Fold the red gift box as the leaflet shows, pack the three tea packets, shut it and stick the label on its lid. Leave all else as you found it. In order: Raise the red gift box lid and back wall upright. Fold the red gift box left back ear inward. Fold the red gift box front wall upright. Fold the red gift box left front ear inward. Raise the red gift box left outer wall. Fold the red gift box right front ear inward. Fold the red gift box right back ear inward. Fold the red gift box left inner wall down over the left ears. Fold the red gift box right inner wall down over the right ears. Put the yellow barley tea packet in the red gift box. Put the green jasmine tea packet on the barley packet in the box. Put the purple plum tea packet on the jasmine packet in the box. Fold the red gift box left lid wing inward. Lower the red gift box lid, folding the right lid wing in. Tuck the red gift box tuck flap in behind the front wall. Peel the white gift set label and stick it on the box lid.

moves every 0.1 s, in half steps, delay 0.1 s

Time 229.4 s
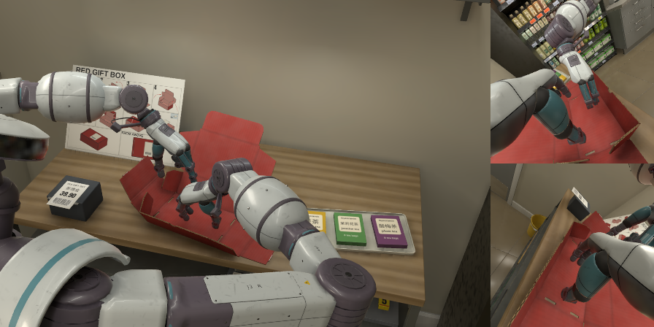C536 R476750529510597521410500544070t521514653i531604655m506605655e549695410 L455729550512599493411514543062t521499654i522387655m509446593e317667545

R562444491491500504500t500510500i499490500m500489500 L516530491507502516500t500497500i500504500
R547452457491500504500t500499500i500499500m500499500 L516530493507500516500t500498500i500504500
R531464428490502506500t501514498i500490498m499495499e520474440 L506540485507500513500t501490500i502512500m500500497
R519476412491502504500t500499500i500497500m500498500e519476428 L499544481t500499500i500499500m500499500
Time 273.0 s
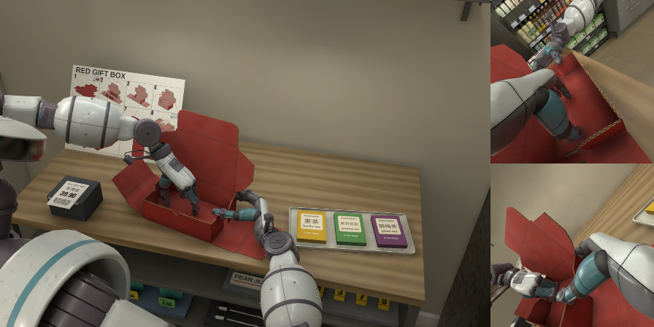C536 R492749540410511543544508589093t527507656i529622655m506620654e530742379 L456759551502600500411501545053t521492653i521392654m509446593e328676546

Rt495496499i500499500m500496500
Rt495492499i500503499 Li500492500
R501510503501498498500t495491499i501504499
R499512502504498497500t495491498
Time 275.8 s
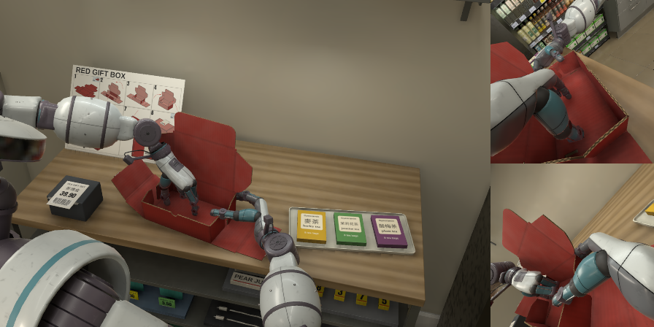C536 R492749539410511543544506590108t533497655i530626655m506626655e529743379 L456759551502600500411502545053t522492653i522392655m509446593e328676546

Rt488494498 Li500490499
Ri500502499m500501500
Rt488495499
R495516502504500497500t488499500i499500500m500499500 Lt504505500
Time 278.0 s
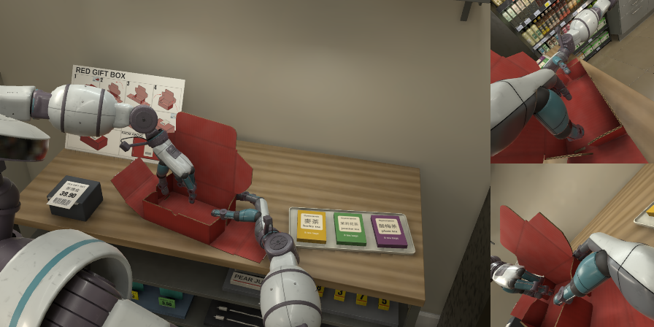C536 R493750541411512544544504590100t532500656i529618657m506623655e529744380 L455747551502600499410502543048t522489653i522396655m509446593e324669546

Rt494503500i500502499m500498500 L441430532489494478500t499491500i500510500e410510477
Rt494504500i500502499 L427446537487496474500t500491500i501510500e402526471
Rt497504500i500502499m500498500 L417462543487496474500t500491500i501511500e400530465
Rt499490498i501510497m500502500 L411472545486496476500t500491500i501511500e408530463
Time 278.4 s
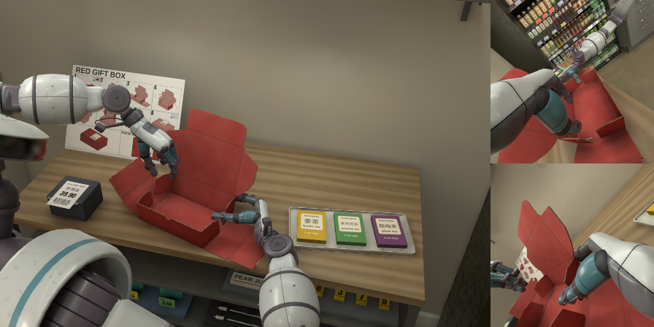C536 R492751541411512544544502590094t522503656i529613658m506621655e528745380 L442729558520598493410521539027t521475653i522410655m509446593e306670542

Rt499487497i501513496m500503500 L410488544487498479500t500490500i501511500e418534462
Ri501513496 L427498537491498484500t500490500i500506500e440528469
Rt500496499i500506498 L463504521t500499499i500504499
Rt500501500i500505498 Lt502485496i503518495m500500498
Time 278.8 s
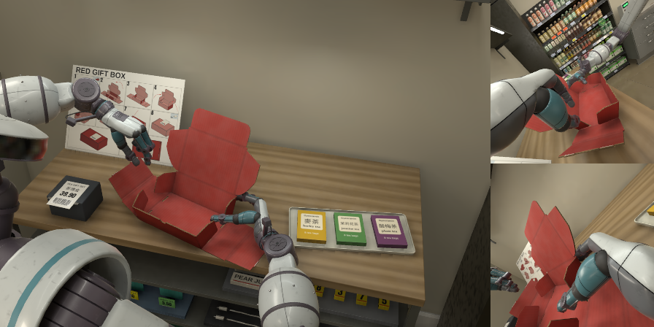C536 R492751541411512544544502590109t521492653i530620656m506623655e528745380 L426725565533594487413535535011t521465653i523421655m509446593e289675534

Rt500501500i500500499 Lt500499500i500502500m500500501
R501500498t500501500i500505498 L500500500500500500500t500499501m500500501
R500498496i500505498 L492498502499500497500t500498500i500501500m500499500
R500496496i500505498 L476500510498500495500t500500501i500497501m500499500
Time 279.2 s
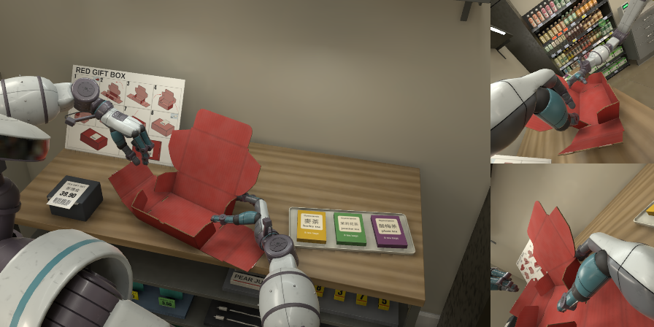C536 R493751541411512544544502590108t522492653i529617657m506624655e528745379 L425725566534593487414536535004t522460653i524425655m509446593e288676534

R500498496i501505498 L447506526496498491500
L421512539493498487500m500500501e455516473
R498502499500498500500i501508498 L414526539493498484500e455520470
L421540536492498482500e464526473
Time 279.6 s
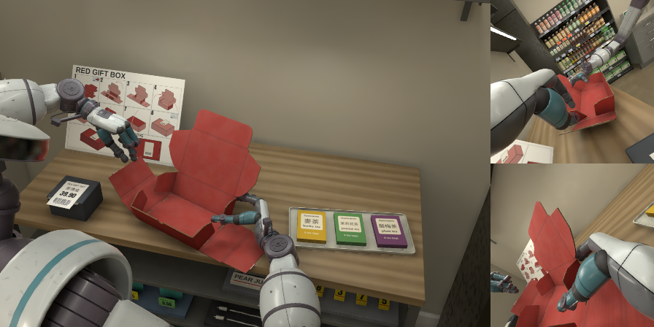C536 R493751540411512544544502590108t522492653i530618657m506624655e528745379 L413727572541590484416544533005t522460654i524424655m509445593e281678530

Ri500508497 L430558532491498479500
L446570523491498479500
L485582503491498479500
L524580486491498479500
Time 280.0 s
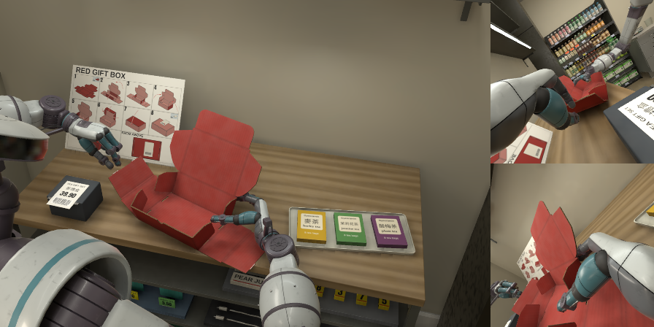C536 R492751540411512543544502590110t522492653i530622656m506624655e528745379 L400739578555581480424558528005t522460654i524424655m509445593e275686524

R502502501i500503499 L542566478494498483500
Ri500505498 L544542479495498488500e516550495
L536508481e510538494
L524488486e503522495
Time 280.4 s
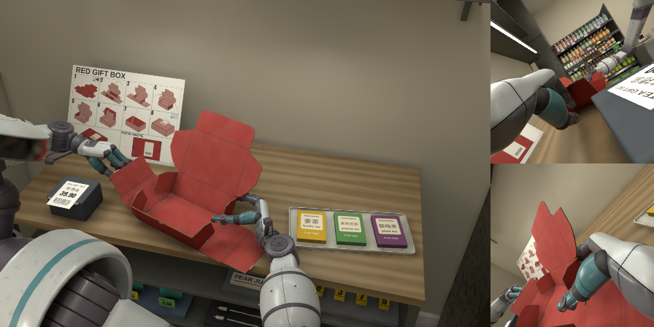C536 R493751540411512543544502590110t522492653i529621656m506624655e528745379 L407750574564574477430567524005t522460654i524424655m509445593e279698524

L510486494501500498500
Ri501504498
Ri501504498 L500500500
Ri501506497
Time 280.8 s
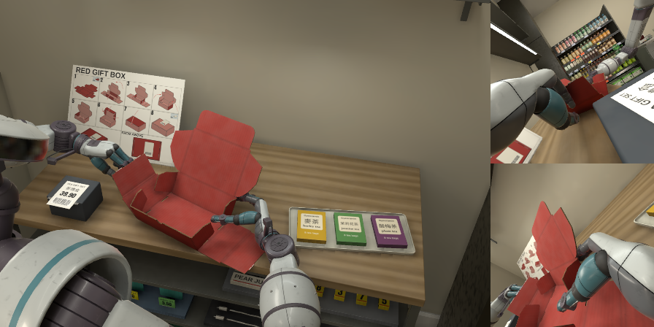C536 R493751540411512543544502590109t522492653i530621656m506624655e528745379 L410748572564573477431568525005t522460654i524424655m509445593e279701523

Ri501506497
Ri500508497
R498498499i500506498
R496496498
Ri500502499
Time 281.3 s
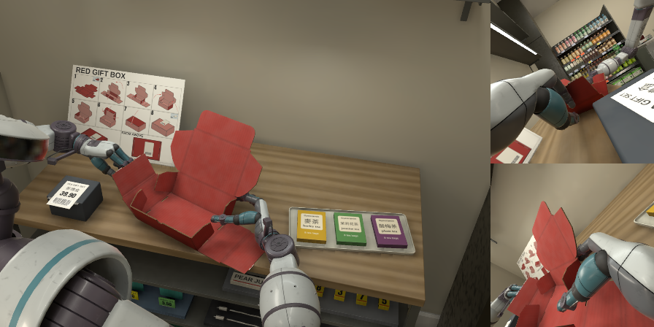C536 R492750540411512543544502590110t522492653i530623656m506624655e528745379 L410748572564573477431568524005t522460654i524424655m509445593e279701523

R498500499i500503498
Ri500504498 L500500500
Ri501507497
R505500496t500497500i501508497m500503500 L498494504
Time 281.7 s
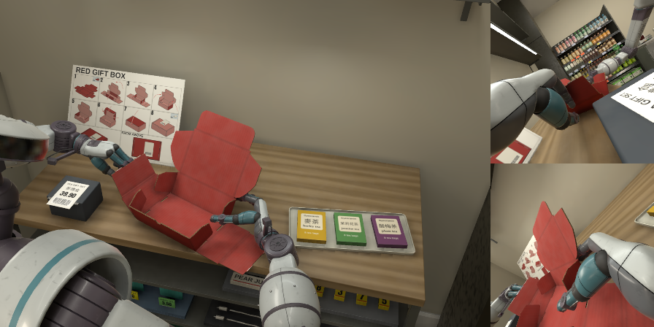C536 R492750540411512543544502590109t522492653i529621656m506624655e528745379 L410748572564573477431568524005t522460654i524424655m509445593e279701523

R527498476498500499500t500494499i500509497m500506500 L483470518503506504500t500504500i499497500e504500502
R550498455496500498500t500492497i500511496m500509498 L470440534504512509500t500507500i499493500e511504506
R557498442496502495500t500490495i500516493m500510496 L476422530506516517500e520498513
R548502438496502495500t500489495i500515493m500511495 L493418517510518524500e528480524
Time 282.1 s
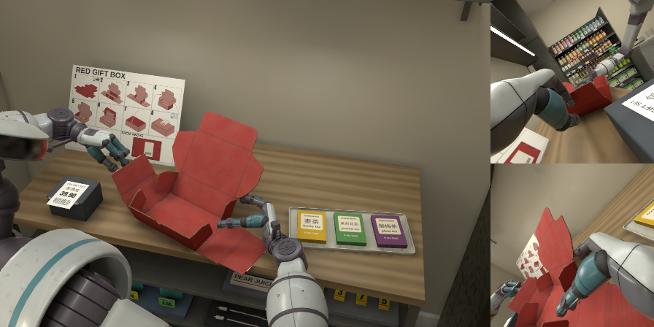C536 R498750535411513543544503590119t521486652i530626655m506630654e530743374 L407741576561575476431566528010t522463654i523421655m509445593e280701523

R535488433497504496500t500490494i500514492m500510494 L511426504512516527500e529460530
R520476431499504497500i500508494 L524438490515514531500t500499500i500501500
R509456443505504496500t498497498i500506495 L535448478518512533500t500503500i500498500
R502446460509504496500t500499498i500503498 L547458469518510533500t500506500i499494500
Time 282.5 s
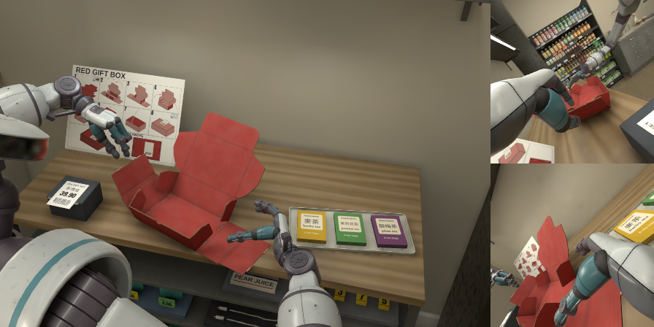C536 R506746519413517546547502588119t522474646i530641647m506643647e534735359 L408725576540589478423546544015t522466654i523417655m509445593e286694529

R501444489514500499500i500501499 L567472457518508530500t500510499i499491499e548464533
R505450512515496502500 L582482447517508528500t500511499i499489499e555466533
R505472516 L588492444516506525500t500511500i499489500e562474532
R502490508504500500500 L588498444516504520500t500511500i499489500e568480531
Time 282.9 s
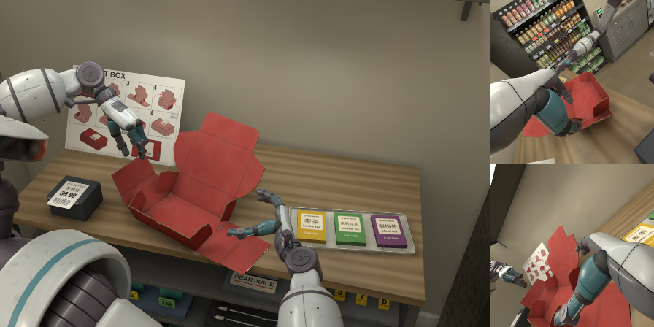C536 R506735517413514548547494588119t522473644i530643645m506643647e533735354 L422720566518598488418522553032t521478653i522406654m509445593e296686536

R500500500 L587510443512504516500t500511500i500489500e570488527
L586516444511504513500t500510500i500491500e573492525
L584532451509502512500e575500521
L581546458509502509500t500503500e575508517
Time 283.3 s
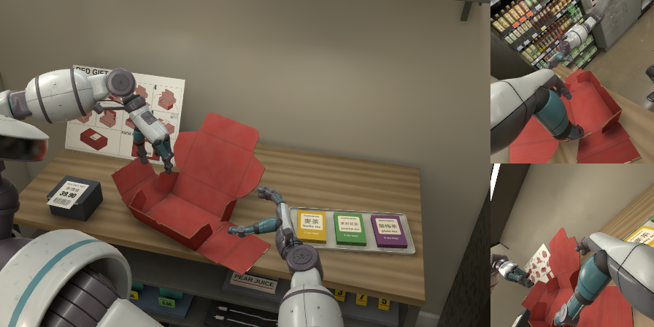C536 R507734518413514548547493588119t522473644i530643645m506643647e532736355 L439722556506600496418507556049t521489653i522394655m509445593e312683542

L575558468506502506500e567514512
L568568476503500504500
L557580488502500501500
L549584502
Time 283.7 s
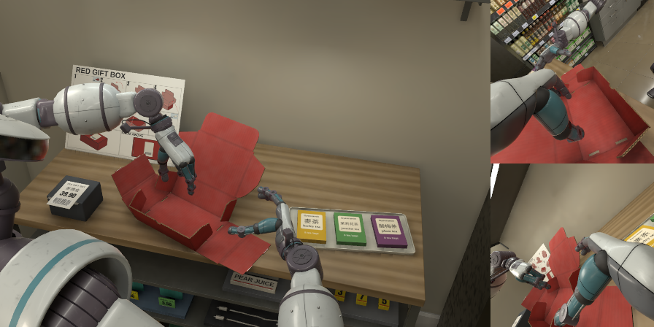C536 R507735518413514548547493588119t522473644i530643645m506643647e532736355 L457737548499600500418499557053t521492653i521392655m509445593e327686545

L544586515e546540496
L543582526e550536496
L534562526e539528496
L522542522e527518497
